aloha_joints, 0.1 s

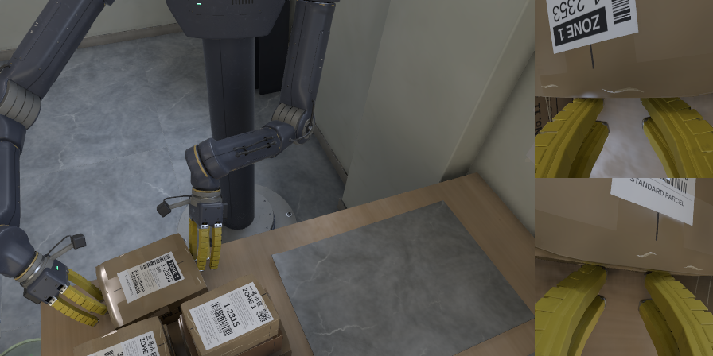R joints 48 38 -52 60 -105 75 -141, 709 -294 51, 20 61 -76, 79 36 50, 31. L joints 23 -6 -40 94 140 101 118, 610 -75 53, 59 -9 -80, -77 -35 -53, 31. Camera 1136 16 957, -65 6 -76, 7 100 2
[0.394, -0.109, -0.697, 1.637, 2.435, 1.759, 2.066, 0.28, 0.843, 0.666, -0.903, 1.054, -1.836, 1.311, -2.465, 0.28]

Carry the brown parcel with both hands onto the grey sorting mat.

[0.410, -0.113, -0.698, 1.664, 2.427, 1.802, 2.041, 0.27, 0.845, 0.676, -0.906, 1.119, -1.842, 1.314, -2.410, 0.27]
